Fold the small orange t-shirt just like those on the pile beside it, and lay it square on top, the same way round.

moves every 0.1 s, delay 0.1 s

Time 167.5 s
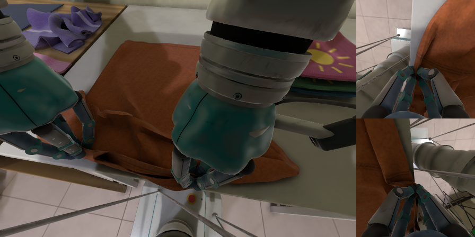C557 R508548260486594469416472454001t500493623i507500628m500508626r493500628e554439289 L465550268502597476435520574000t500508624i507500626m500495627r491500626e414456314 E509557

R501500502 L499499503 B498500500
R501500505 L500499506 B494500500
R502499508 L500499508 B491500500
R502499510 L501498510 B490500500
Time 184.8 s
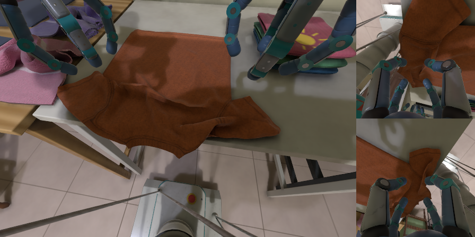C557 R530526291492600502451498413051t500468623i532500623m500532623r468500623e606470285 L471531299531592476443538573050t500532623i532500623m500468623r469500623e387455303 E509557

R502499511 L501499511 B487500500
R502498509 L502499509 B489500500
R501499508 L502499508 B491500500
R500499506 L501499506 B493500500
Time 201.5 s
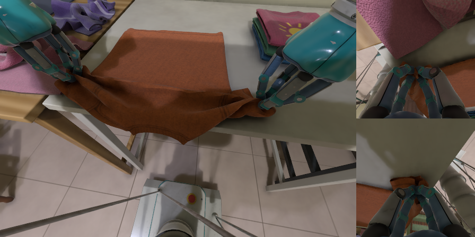C557 R544549291480598499442488419004t500494625i504500623m500511623r496500624e622482270 L446550311519598493472513595006t500509623i509500623m500490623r491500623e377460294 E509557

R498503496 L499504498
R498502496 L498503498
R498502497 L499502499
hold
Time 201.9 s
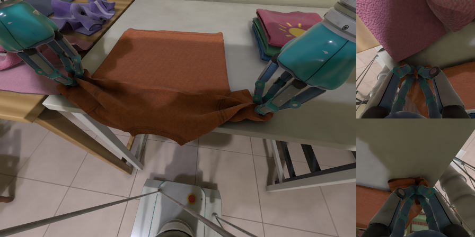C557 R542551290480598500442488419004t500494625i504500623m500511623r496500624e621483270 L445552311519598493472513595006t500509623i509500623m500490623r491500623e377461294 E509557

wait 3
Rr531500472 Li470500477
Rt500515488i482500485m500479485r520500483 Lt500487490i481500485m500520485r519500485
Rt500491498i507500498m500502497r494500496 Lt500507498i503500497m500497497r496500497
Rt500478499i525500501m500519500r475500499 L499499499t500521500i520500500m500481500r480500500
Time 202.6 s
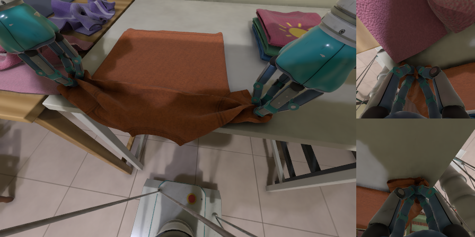C557 R542551290480598499442488419005t500493624i504500622m500511623r496500623e621484270 L445552311519598493472513595007t500510623i510500622m500489623r491500623e377461294 E509557

Rt500476499i529500501m500522500r471500500 Lt500523501i523500501m500477501r476500501
Ri524500502r474500501 Lt500518501i521500502m500480502r479500502
Rt500492500i512500501m500509501r488500501 Lt500506500i510500501m500490501r490500501
Ri504500500 Li503500500m500497500r497500500
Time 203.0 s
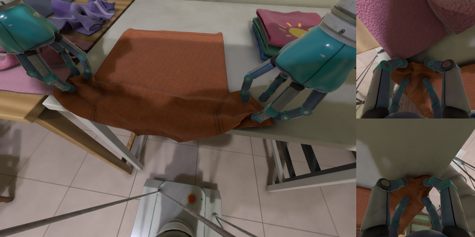C557 R542551290480598499442488419048t500469623i530500623m500531623r469500623e621484270 L445552311519598493472513595050t500533623i531500623m500469623r469500623e377461294 E509557

hold
Rr501500500 Lt500499500m500501500
hold
hold
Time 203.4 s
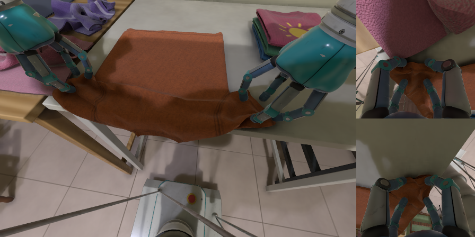C557 R542551290480598499442488419051t500468623i532500623m500532623r468500623e621484270 L445552311519598493472513595051t500532623i532500623m500468623r468500623e377461294 E509557

hold
hold
hold
hold
R499494497 L500491500
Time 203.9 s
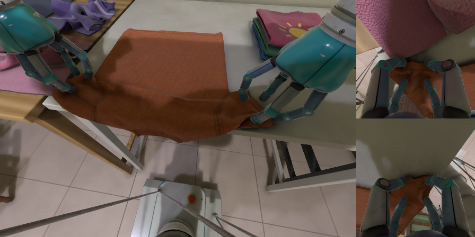C557 R542551290480598499442488419051t500468623i532500623m500532623r468500623e621484270 L445552311519598493472513595050t500532623i532500623m500468623r468500623e377461294 E509557

R499488495 L501484500
R500484495 L501480499
R500483496 L501479499
R500483498 L501479501501497501500
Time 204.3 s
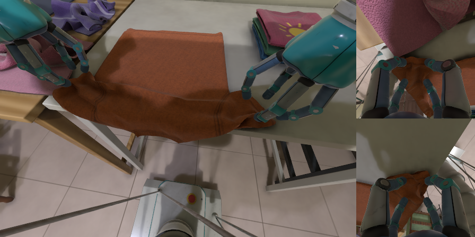C557 R542547288480598499442488419051t500468623i532500623m500532623r468500623e621482270 L445547311519598493472512595050t500532623i532500623m500468623r468500623e376458293 E509557

R499483499500501499500e498487505 L501480502501494503500e502487501
R499483502500503496500 L503480503501492505500
R498483505499504495500 L504481504501492505500
R497483509499504494500 L504482507501492505500
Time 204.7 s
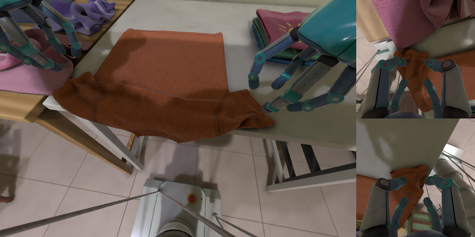C557 R542540288483599500440490421051t500468623i532500623m500532623r468500623e621477272 L446539312515599495464510593050t500532623i532500623m500468623r468500623e377453293 E509557

R497484513500504494500 L505483508501492505500
R497485515500504494500 L506485510501492505500
R497487516500504495500 L506487511501492505500
R497489518500503495500 L506490510501493505500
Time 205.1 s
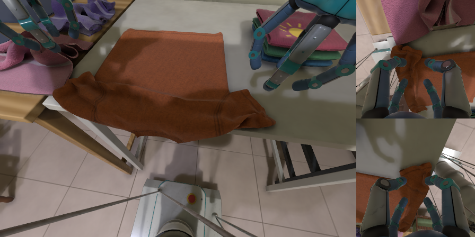C557 R541534294491600500435494425051t500468623i532500623m500532623r468500623e615472277 L448532315508600499452505588050t500532623i532500623m500468623r468500623e380450295 E509557

R497490518500503495500 L506493510501494504500
R497492517500503496500 L505495509501494503500
R497493515500502497500 L504496508500495503500
R498496508 L503497504
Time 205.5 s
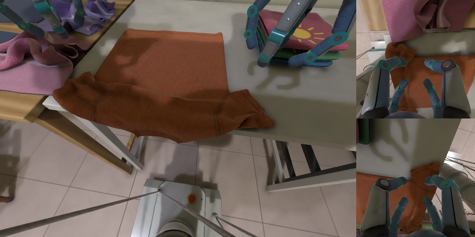C557 R540530302498600500431498428051t500468623i532500623m500532623r468500623e610469282 L450529320502600500443501582050t500532623i532500623m500468623r468500623e385449299 E509557

R500498502
L500499499501500500500
R500498499
hold
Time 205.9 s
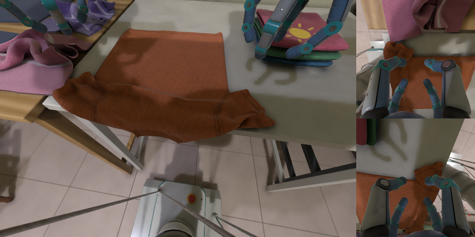C557 R540529304499600499430499428051t500468623i532500623m500532623r468500623e608468282 L451529321500600500442500581050t500532623i532500623m500468623r468500623e387449300 E509557

B501500500
B510500500
B524500500
B536500500
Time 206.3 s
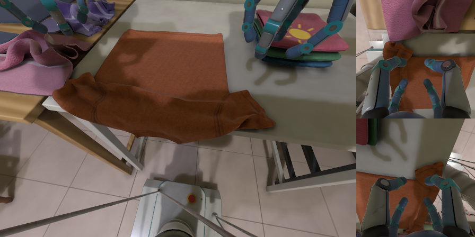C557 R540529304499600500430500428051t500468623i532500623m500532623r468500623e609468283 L451529321500600501442499581050t500532623i532500623m500468623r468500623e387449301 E509557

B542500500
B539500500
B527500501
B513500501
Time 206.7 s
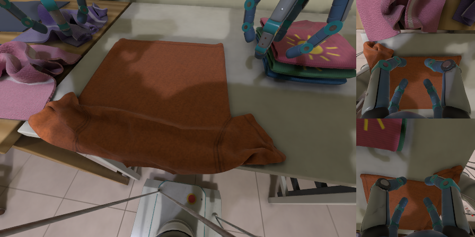C558 R540529304499600499430499428051t500468623i532500623m500532623r468500623e608468282 L451529321500600500442500581050t500532623i532500623m500468623r468500623e386449300 E509557

hold
hold
hold
R500500501
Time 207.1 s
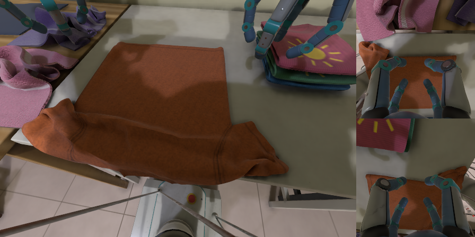C557 R540529304499600500430499428051t500468623i532500623m500532623r468500623e609468283 L451529321500600501442500581050t500532623i532500623m500468623r468500623e386449301 E509557

hold
hold
hold
hold
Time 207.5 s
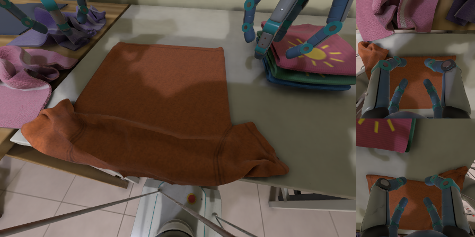C557 R540529304499600500430499428051t500468623i532500623m500532623r468500623e608468283 L451529321500600501442500581050t500532623i532500623m500468623r468500623e387449300 E509557

R498499505500501500500t500498500i502500501m500502500r498500500 L501499504t500503500i502500500m500497500r498500500
R497499511 L502499509
R496499515500502500500i502500500r498500500 L503499512500499500500t500502500i502500500
R496500516500503500500 L503500514
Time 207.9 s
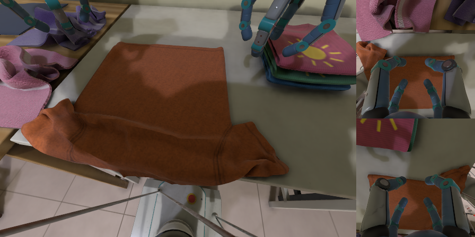C557 R539529307499600499430499429053t500467624i533500623m500533623r467500623e607468283 L452529323500600501442500581054t500534623i533500623m500467623r467500623e387449301 E509557

R496500517501503500500 L503501515
R496501518501503500500 L503501515500499500500
R495502520500503499500 L504502516
R495503520500503499500 L504503516
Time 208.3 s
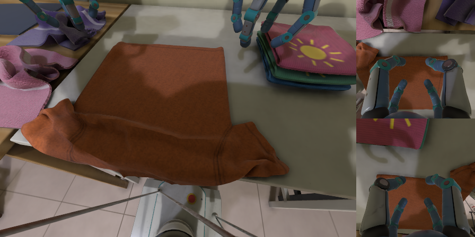C557 R537530314499600500427499432055t500466624i534500623m500534623r466500623e603469285 L453530330500600500441500580055t500534623i534500623m500466623r466500623e390451303 E509557

R496503520501503500500 L503504516500499500500
R497503520501503500500 L503504516
R497504520500503500500 L503505515
R498505519500503500500 L503506513500499500500
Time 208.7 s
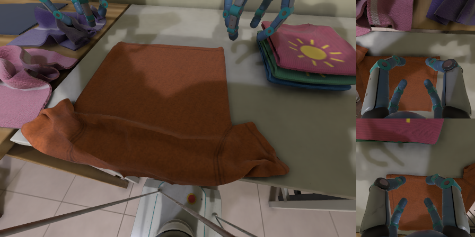C557 R536532324500600500424500436055t500466624i534500623m500534623r466500623e598470288 L455532338500600500440500580055t500534623i534500623m500466623r466500623e394453306 E509557

R498506517501503500500 L503507512
R499506516501502500500 L502508511
R499508515 L502509510
R499510514 L502511509
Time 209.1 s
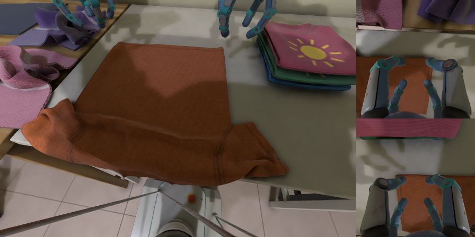C557 R535535332500600500421500439055t500466624i534500623m500534623r466500623e593472289 L456536343500600500439500579055t500534623i534500623m500466623r466500623e398456308 E509557

R500511512 L502512508
R500511510 L502511507
R500511508 L502509505
R500509506 L501508504
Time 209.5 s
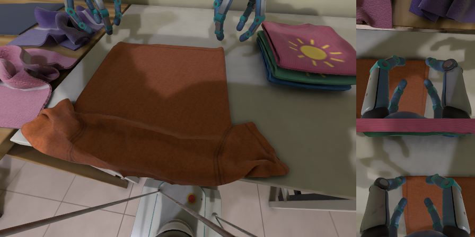C557 R535540338500600500421500439055t500466624i534500623m500534623r466500623e588475290 L457541347500600500439500579055t500534623i534500623m500466623r466500623e401460310 E509557

R501504504 L500505502
R500500501
hold
hold
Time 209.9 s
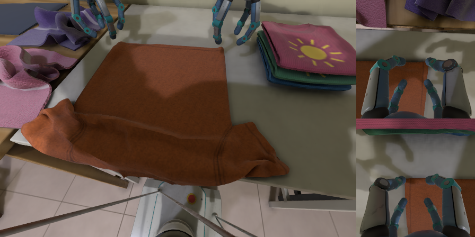C557 R535543340500600500421500439055t500466624i534500623m500534623r466500623e586477290 L458544349500600500439500579055t500534623i534500623m500466623r466500623e403462311 E509557

hold
hold
hold
L500497500
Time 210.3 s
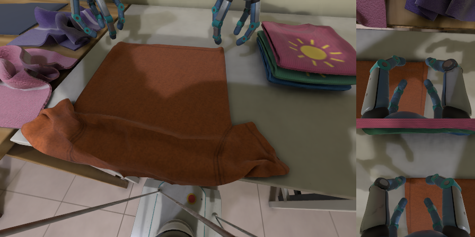C557 R535543340500600500421500439055t500466624i534500623m500534623r466500623e586477290 L458544349500600500439500579055t500534623i534500623m500466623r466500623e402462311 E509557

hold
hold
hold
E500492
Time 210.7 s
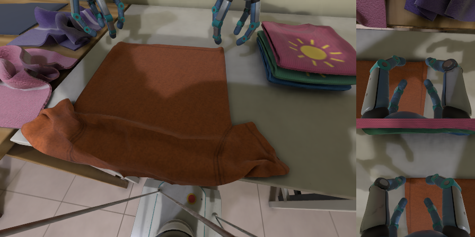C557 R535543340500600500421500439055t500466624i534500623m500534623r466500623e586477290 L458544349500600500439500579055t500534623i534500623m500466623r466500623e403462311 E509557

E500474
E500456
E500453
E500467
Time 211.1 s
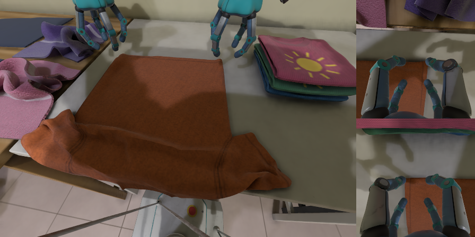C552 R535544339500600500421500439055t500466624i534500623m500534623r466500623e586478289 L458545348500600500439500579055t500534623i534500623m500466623r466500623e403463309 E509552

hold
hold
hold
hold
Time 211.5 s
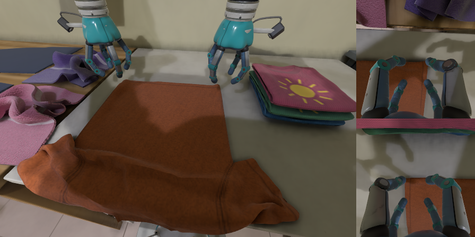C546 R535546338500600500421500439055t500466624i534500623m500534623r466500623e586480288 L458547347500600500439500579055t500534623i534500623m500466623r466500623e402465308 E509546

hold
hold
R500501499 L501501499
R500504499 L501504499
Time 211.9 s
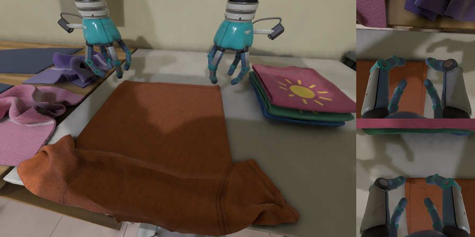C546 R535546337500600500421500439055t500466624i534500623m500534623r466500623e586480288 L458547347500600500439500579055t500534623i534500623m500466623r466500623e402465308 E509546

R500506499 L501507500
R500507499 L501507500
R500508498 L501508500
R500509498 L501509500
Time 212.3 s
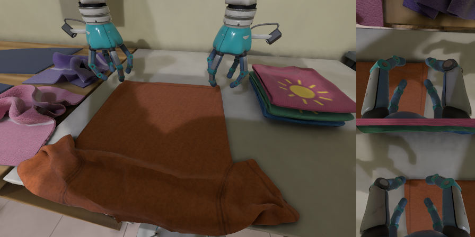C546 R535549338500600500421500439055t500466624i534500623m500534623r466500623e586482288 L458550347500600500439500579055t500534623i534500623m500466623r466500623e404467309 E509546

R500509498 L501509500
R500509499 L501508500
R500508499 L502508500
R500507499 L502508500e506501502
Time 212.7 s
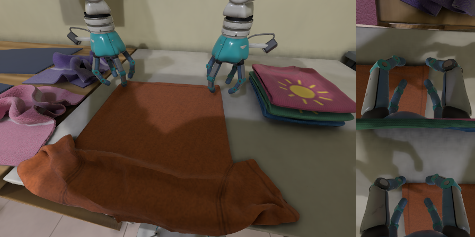C546 R535554337500600500421500439055t500466624i534500623m500534623r466500623e585484287 L459555347500600500439500579055t500534623i534500623m500466623r466500623e405470309 E509546

R499506499 L501506500e505502502
R499505499 L500504500
R500502499 L500502499
hold
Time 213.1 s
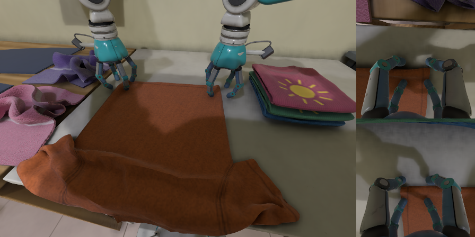C546 R535557337500600500421500439055t500466624i534500623m500534623r466500623e584486287 L459558347500600500439500579055t500534623i534500623m500466623r466500623e407471310 E509546

hold
R500499499
Rt500505500i496500500m500495500r504500500 Lt500496500i496500500m500505500r504500500
Rt500506500i495500500m500494500r505500500 Lt500495500r505500500
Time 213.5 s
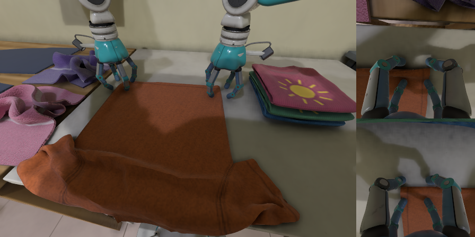C546 R535557337500600500421500439055t500466624i534500623m500534623r466500623e584486287 L459558347500600500439500579055t500534623i534500623m500466623r466500623e407471310 E509546

R499498499t500506500r505500500 L501499499t500495500i495500500m500506500r505500500
R498498500t500506500i495500500m500494500r505500500 Lt500495500i496500500m500506500r505500500
R498499500t500506500i495500500m500494500r505500500 L501499499t500495500i496500500m500506500r505500500
R498499500t500506500m500494500r505500500 L501499499t500495500i496500500m500506500r505500500
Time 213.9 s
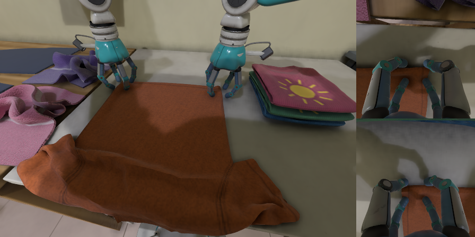C546 R535557337500600500421500439042t500473623i529500623m500529624r471500623e584486287 L460558347500600500439500579044t500529623i529500623m500471623r471500623e407472310 E509546

Rt500506500i495500500m500494500r505500500 L502499499t500495500i496500500m500506499r505500500
R498498499t500506500i495500500m500494500r505500500 Lt500495500i496500500m500506499r505500500
R498500499t500506500m500494500r505500500 L501501499t500495500i496500500m500506500r505500500
R498501499t500506500i495500500m500494500r505500500 L501502499t500495500i496500500m500505500r505500500
